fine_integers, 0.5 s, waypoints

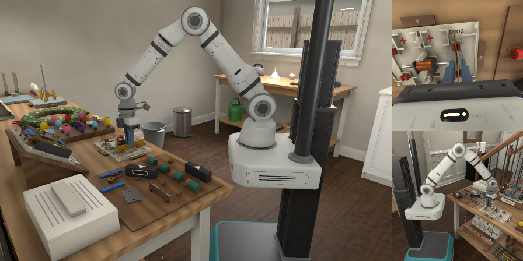R 592 24 39, 0 0 -100, -72 70 0, 13. Base. Camera 257 1040 459, 5 -94 -33, -100 -6 0
59221,2418,3939,-12176,28918,-26,1258,0,0,0

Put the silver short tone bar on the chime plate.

58610,3545,5959,-12936,28612,15,1303,64,-2,-6
